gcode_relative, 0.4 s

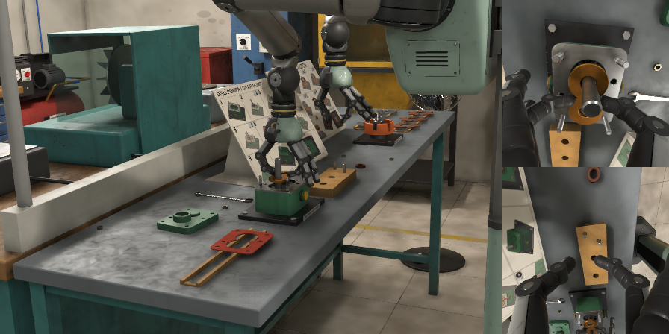R 408 -383 174, 0 0 -100, -100 5 0, 24, tips 0 -22 144, 23 102 129, 0 20 146, -23 101 131. L 429 -50 90, 2 5 -100, 100 1 2, 29, tips 0 27 130, 23 -78 145, 0 -20 131, -23 -78 145. Base. Camera -183 1358 511, 43 -87 -25, -90 -44 -4

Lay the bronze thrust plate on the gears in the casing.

T1 G91 G1 X0.0 Y0.0 Z0.0 A0.0 B0.0 C0.0 S23.9
T2 G91 G1 X-0.5 Y0.0 Z-4.6 A0.0 B0.0 C0.0 S14.2
